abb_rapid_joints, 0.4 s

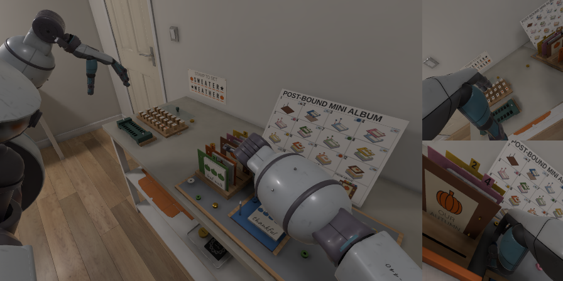R joints 121 42 -91 114 47 -75 75, 771 -74 798, 4 0 -100, 100 4 4, 3, tips 24 40 133, 27 71 136, 9 55 82. L joints 10 77 70 125 89 -98 23, 490 527 1083, 0 0 -100, -100 0 0, 119, tips 21 14 152, 30 -130 154, 6 -130 154. Torso joints 270. Base. Camera 279 -374 1353, 53 65 -55, 76 -65 -3
T_ROB_R: MoveAbsJ [120.9,42.5,-90.8,114.1,46.6,-75.1,75.5], vmax, fine, tool0;
T_ROB_R: g_MoveTo 2.7;
T_ROB_R: Set_thumb [24.3,40.2,133.3];
T_ROB_R: Set_index [27.2,71.2,136.4];
T_ROB_R: Set_middle [8.9,55.4,82.0];
T_ROB_L: MoveAbsJ [9.8,77.1,70.4,125.0,88.8,-98.1,23.0], vmax, fine, tool0;
T_ROB_L: g_MoveTo 119.0;
T_ROB_L: Set_thumb [21.4,13.5,151.9];
T_ROB_L: Set_index [29.9,-129.6,153.6];
T_ROB_L: Set_middle [5.8,-130.1,154.5];
Set_torso [269.8];
Set_base [0.0,0.0,0.0];

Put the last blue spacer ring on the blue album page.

T_ROB_R: MoveAbsJ [123.9,43.7,-89.4,115.5,50.8,-75.5,72.2], vmax, fine, tool0;
T_ROB_R: g_MoveTo 0.0;
T_ROB_R: Set_thumb [25.3,51.2,129.3];
T_ROB_R: Set_index [29.1,60.8,130.8];
T_ROB_R: Set_middle [8.9,55.5,80.9];
